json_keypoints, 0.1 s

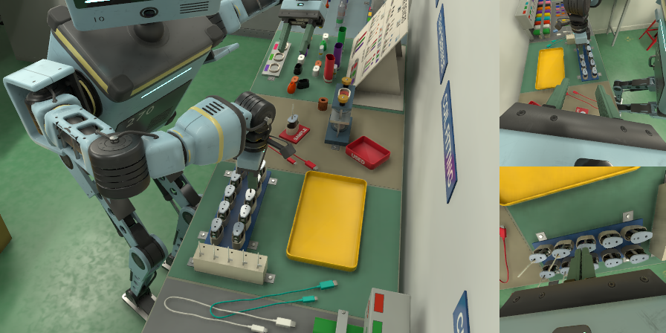R 462 -18 891, -1 0 -100, 42 -91 -1, 1. L 364 263 1093, 23 -76 -61, -97 -14 -20, 50. Base. Camera 991 -685 1720, -46 57 -67, 78 63 0
{"right": {"points": [462.9, -18.4, 1011.1, 457.2, -8.4, 891.2, 466.0, -27.5, 891.1]}, "left": {"points": [336.1, 354.1, 1165.7, 330.3, 258.3, 1085.6, 398.3, 268.1, 1099.8]}, "base": [0.0, 0.0, 0.000]}

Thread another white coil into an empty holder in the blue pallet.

{"right": {"points": [462.9, -18.2, 1005.4, 457.3, -8.8, 885.5, 465.8, -27.0, 885.3]}, "base": [0.1, -0.2, 0.000]}
